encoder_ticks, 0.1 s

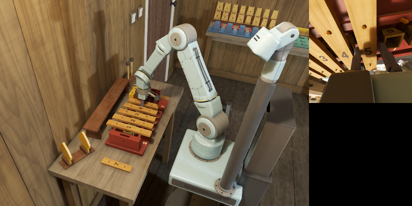R joints 27 30 9 122 -18 34 -21, 459 -141 104, 0 1 -100, 3 -100 -1, 40. Torso joints 516. Base. Camera 59 870 979, 24 -75 -62, -94 -35 5
2355,2388,2155,3431,1848,2434,1807,40,516,0,0,2048

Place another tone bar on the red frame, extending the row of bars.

2358,2367,2161,3427,1848,2463,1794,48,516,0,0,2048
